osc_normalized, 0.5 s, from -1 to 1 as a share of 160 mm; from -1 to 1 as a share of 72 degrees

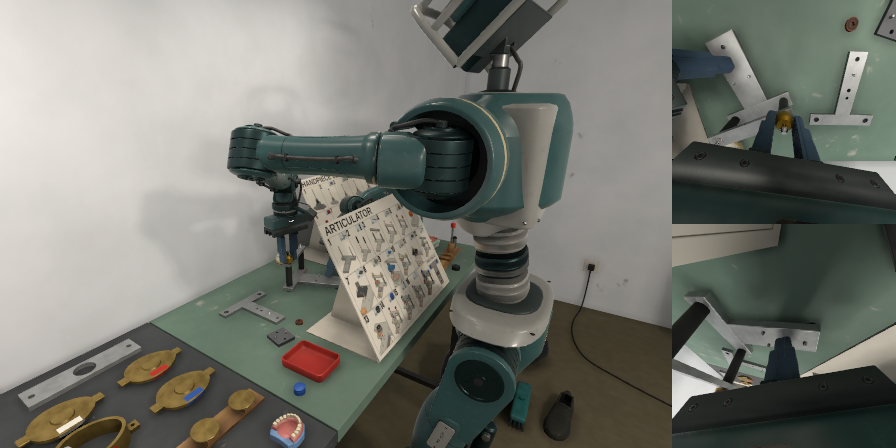R 432 -19 33, 4 54 -84, -85 -42 -31, 0. L 498 77 104, -1 1 -100, 23 97 0, 24. Base. Camera -141 768 510, 54 -78 -32, -82 -57 -1

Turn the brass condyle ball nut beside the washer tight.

[0.000, 0.000, 0.000, 0.000, 0.000, 0.000, 1.00, 0.000, 0.000, 0.000, 0.000, 0.005, 0.000, 0.30, 0.000, 0.000, 0.000]
